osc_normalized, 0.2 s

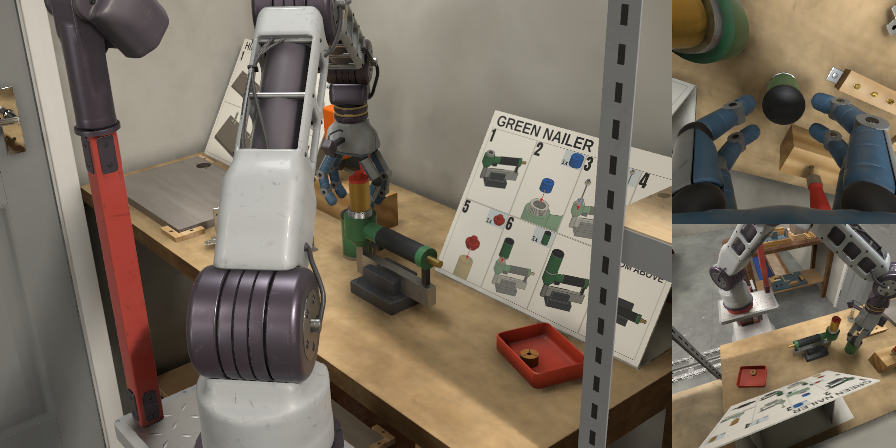R 772 452 116, 0 1 -100, -40 92 1, 56, tips 18 -36 147, 18 36 147, -18 36 147, -18 -36 146. Camera -124 -750 744, 53 74 -41, 80 -60 -6

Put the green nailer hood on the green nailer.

[0.000, 0.000, 0.000, -0.009, 0.002, 0.000, 0.11, 0.000, 0.000, 0.000, 0.000, 0.000, 0.000, 0.000, 0.000, 0.000, 0.000, 0.000, 0.000]
